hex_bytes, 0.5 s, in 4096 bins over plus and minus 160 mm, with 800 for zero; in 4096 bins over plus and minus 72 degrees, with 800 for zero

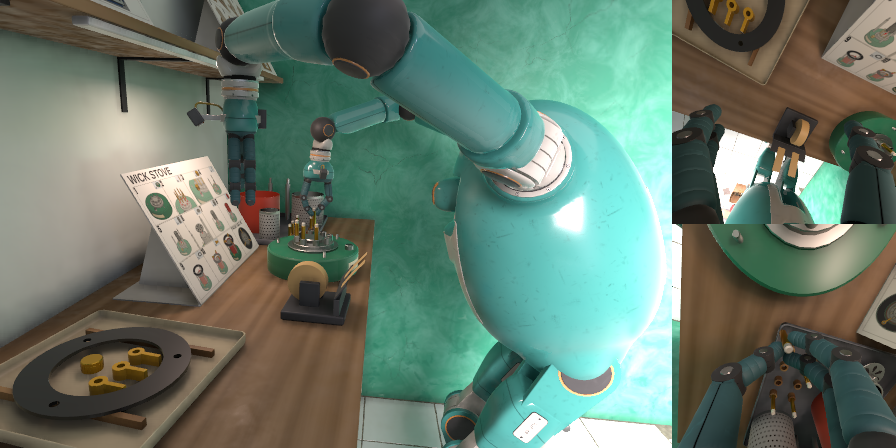R -53 269 1239, -7 100 -4, -96 -8 -26, 0, tips 0 -7 146, 12 12 147, -12 6 146. L -158 124 729, -1 100 1, -24 -1 97, 126, tips 0 75 145, 12 -74 147, -12 -74 147. Base. Camera 386, 1 24 97, 100 -4 0

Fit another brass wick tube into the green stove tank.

DB382D67280C82A5FFFFF800800800800800800800800800800800800800800800000800800800800800800800800800800800800
